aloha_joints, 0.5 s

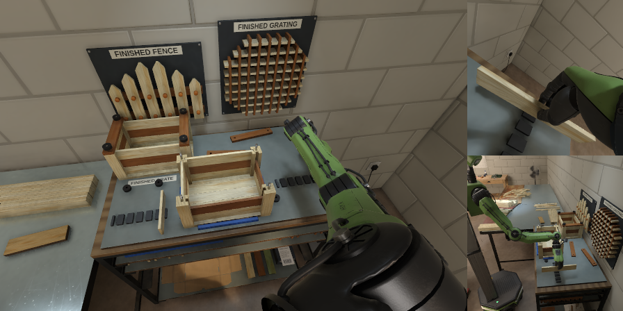R joints 23 44 56 -91 92, 407 -636 963, -5 -3 -100, -41 -91 5, 5, tips 15 37 125, 24 56 125, 6 57 125, -10 43 56. Torso joints 861. Base. Head -35 47. Camera 115 -47 1616, 56 -39 -73, -58 -82 0
[0.397, 0.762, 0.986, -1.583, 1.605, 0.05, 0.015, 0.037, 0.125, 0.024, 0.056, 0.125, 0.006, 0.057, 0.125, -0.010, 0.043, 0.056, 0.861, 0.000, 0.000, 0.000, -0.614, 0.819]

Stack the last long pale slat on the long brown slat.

[0.427, 0.768, 1.286, -1.722, 1.459, 0.00, 0.017, 0.050, 0.121, 0.022, 0.049, 0.123, 0.006, 0.052, 0.123, -0.010, 0.043, 0.056, 0.861, 0.000, 0.000, 0.000, -0.613, 0.819]
